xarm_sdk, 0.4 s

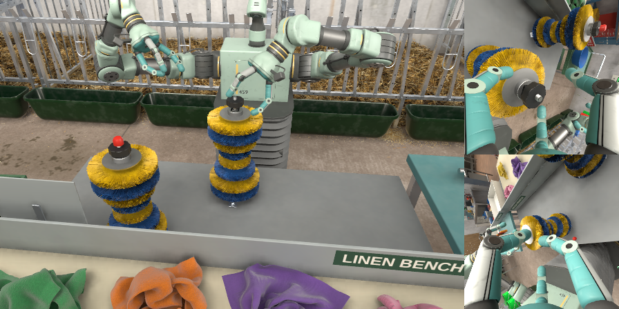R 445 -259 420, 46 56 -69, -67 -28 -68, 54, tips 0 -28 147, 3 1 145, -63 37 147. L 498 -30 371, 33 -62 -71, 70 -35 63, 93, tips 0 51 147, 50 -29 144, -47 -27 147. Base. Camera 1411 49 807, -82 -9 -57, -11 99 0
right.set_servo_cartesian([445.3, -259.5, 420.2, -135.2, 14.3, -53.6])
right.set_gripper_position(322)
right.move_thumb(0.0, -28.3, 146.8)
right.move_index(3.2, 0.9, 144.6)
right.move_middle(-63.3, 36.7, 146.8)
left.set_servo_cartesian([498.2, -30.4, 371.5, 138.7, 18.2, 48.0])
left.set_gripper_position(558)
left.move_thumb(0.0, 51.2, 146.9)
left.move_index(50.4, -29.2, 144.0)
left.move_middle(-47.1, -27.3, 146.6)
base.move(0.0, 0.0, 0.0)

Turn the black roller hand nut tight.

right.set_servo_cartesian([445.9, -259.2, 420.0, -135.3, 14.3, -53.6])
right.set_gripper_position(320)
right.move_thumb(0.0, -28.4, 146.5)
right.move_index(3.4, 1.4, 144.9)
right.move_middle(-62.9, 36.6, 146.9)
left.set_servo_cartesian([491.1, -34.3, 379.5, 153.8, 12.2, 51.9])
left.set_gripper_position(524)
left.move_thumb(0.0, 52.2, 146.9)
left.move_index(46.2, -26.6, 146.2)
left.move_middle(-44.5, -26.2, 146.3)
base.move(0.0, 0.1, 0.0)
